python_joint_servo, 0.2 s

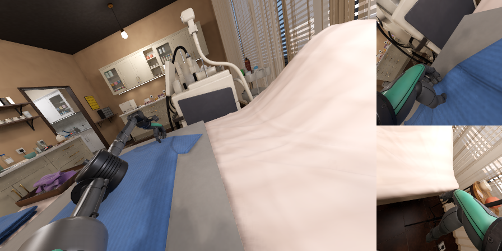R joints 84 69 -7 144 87 -113 58, 426 -237 872, 0 0 -100, 100 0 0, 96, tips 15 -12 123, 21 106 124, 4 106 125, -13 107 122, -28 104 102. L joints 127 70 -74 31 76 -67 -20, 578 774 798, -4 12 -99, -91 -42 -1, 34, tips 15 -24 123, 21 -72 125, 4 -73 124, -12 -71 122, -28 -73 109. Torso joints 22. Base. Head 50 0. Camera 285 68 1052, 57 77 -31, 67 -64 -37
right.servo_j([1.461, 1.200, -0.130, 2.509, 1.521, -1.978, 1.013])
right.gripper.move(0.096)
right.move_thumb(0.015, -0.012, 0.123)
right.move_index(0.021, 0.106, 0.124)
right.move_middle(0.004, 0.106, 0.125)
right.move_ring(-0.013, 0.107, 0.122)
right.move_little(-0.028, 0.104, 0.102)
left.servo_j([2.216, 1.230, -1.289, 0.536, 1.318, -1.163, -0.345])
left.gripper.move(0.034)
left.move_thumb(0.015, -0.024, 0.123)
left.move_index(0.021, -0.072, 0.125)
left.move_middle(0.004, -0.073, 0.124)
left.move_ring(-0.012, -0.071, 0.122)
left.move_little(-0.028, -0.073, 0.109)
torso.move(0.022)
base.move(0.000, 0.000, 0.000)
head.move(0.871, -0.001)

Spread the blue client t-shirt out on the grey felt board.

right.servo_j([1.468, 1.197, -0.136, 2.507, 1.520, -1.980, 1.014])
left.servo_j([2.211, 1.229, -1.288, 0.533, 1.322, -1.156, -0.349])
left.gripper.move(0.030)
left.move_thumb(0.016, -0.027, 0.123)
left.move_index(0.021, -0.071, 0.124)
left.move_ring(-0.012, -0.069, 0.122)
left.move_little(-0.028, -0.070, 0.109)
base.move(0.000, 0.000, -0.001)
